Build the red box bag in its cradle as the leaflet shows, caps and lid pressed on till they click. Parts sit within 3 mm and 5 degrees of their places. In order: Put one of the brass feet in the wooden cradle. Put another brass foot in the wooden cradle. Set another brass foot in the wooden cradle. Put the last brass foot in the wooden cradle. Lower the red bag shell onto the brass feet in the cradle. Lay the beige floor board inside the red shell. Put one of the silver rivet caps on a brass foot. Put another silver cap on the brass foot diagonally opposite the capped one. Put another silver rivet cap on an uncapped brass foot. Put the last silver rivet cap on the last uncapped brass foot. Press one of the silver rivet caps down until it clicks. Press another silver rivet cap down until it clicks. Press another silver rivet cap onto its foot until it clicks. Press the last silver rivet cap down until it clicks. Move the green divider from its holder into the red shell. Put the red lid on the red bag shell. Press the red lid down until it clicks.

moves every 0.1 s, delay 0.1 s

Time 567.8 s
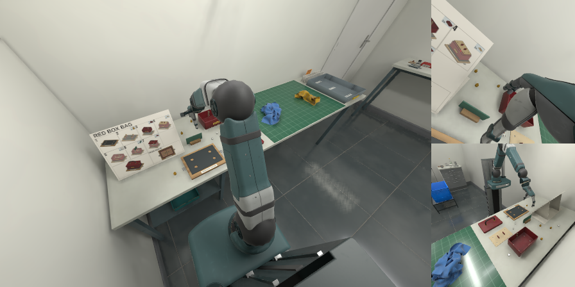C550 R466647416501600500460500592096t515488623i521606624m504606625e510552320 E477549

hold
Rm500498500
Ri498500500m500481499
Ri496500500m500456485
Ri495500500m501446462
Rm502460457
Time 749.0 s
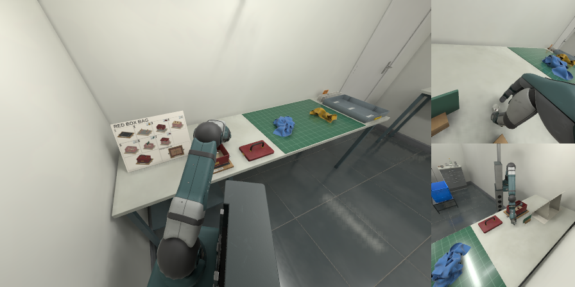C542 R512680451472594520562502578016t515525624i515568626m507544574e494581346 E417541

hold
R500501500
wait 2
Ri500501499
R500500500t500504500i501494499
Ri500495500
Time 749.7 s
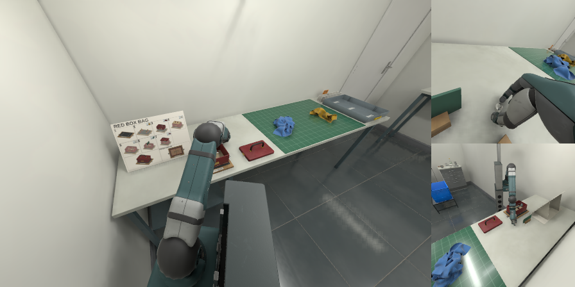C542 R511682452472594520562501578016t515525624i515568625m507544574e494582346 E417541

hold
Rt500503500i500496500
Rt500503500i501495500
Rt500503500i501495500
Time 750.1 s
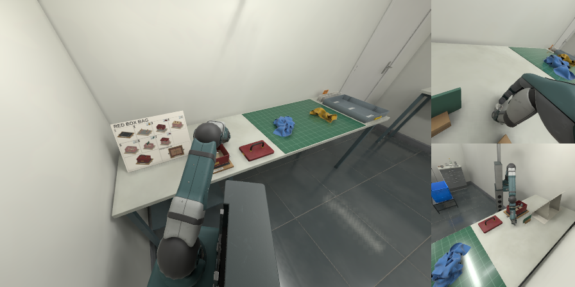C542 R511682452472594520562502578009t516529624i515563625m507544574e494582346 E417541

Rt499503500i500495500
Rt500501500i500498499
Rt500505499i500495498m500500499
Rt501509498i501492497m500500497
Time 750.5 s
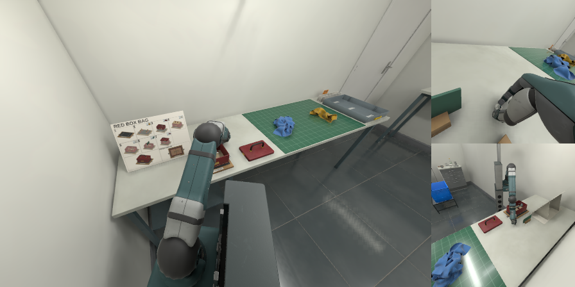C542 R511682452472594520562502578006t515531624i516559626m507544574e494582346 E417541

Rt501510497i502491497
Rt501510497i502490497m500500497
Rm500500497
Rm500500497
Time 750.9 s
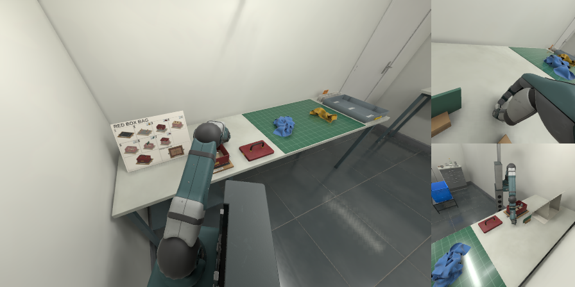C542 R511682452472594520562502578004t516532624i516558625m507544571e494582346 E417541

Rm500500497
R500497500
R500486500m500500497
R500473500
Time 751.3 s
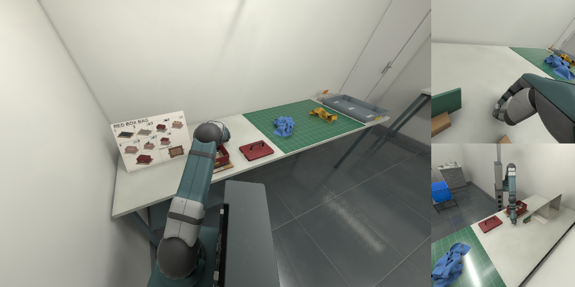C542 R511682452472594520562502578004t516532624i516558625m507544568e494582346 E417541

R500460499m500500497
R500452499
R498449497m500501498
R495450494500499500500
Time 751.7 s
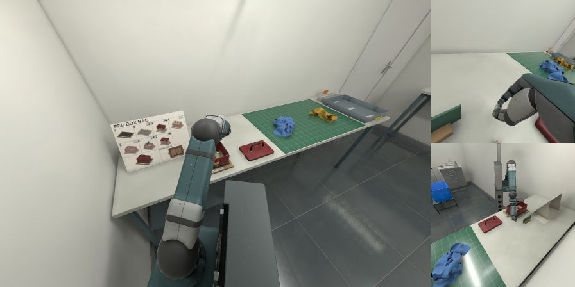C542 R511666452472594521562501578004t516532624i516558625m507544564e493575341 E417541

R488457483500498500500
R481467472500497499500
R475480463500497499500
R472491459501496499500
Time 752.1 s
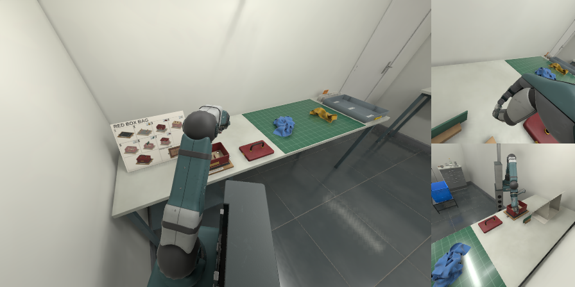C542 R507649445472594520560501580005t516532624i516558625m507545563e489562331 E417541

R470498457501496499500
R469500456500496500500
R470500456500495500500
R470501457500495499500
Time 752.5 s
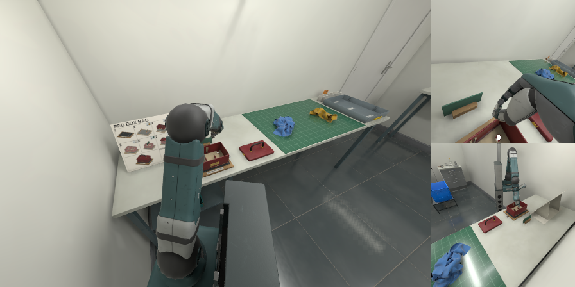C542 R495646427472594521556498583005t516532624i516558625m507545563e484551317 E417541

R470505457501495499500
R471510460501495500500
R478517471500496500500
R486522483499497500500
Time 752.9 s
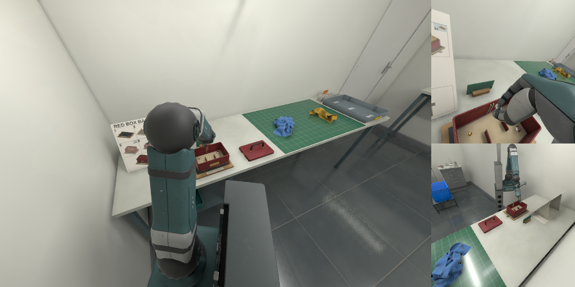C542 R484648409472594521550496587005t516532624i516558625m507545563e480545304 E417541

R493522493
R497519498
R499516499
R500512500
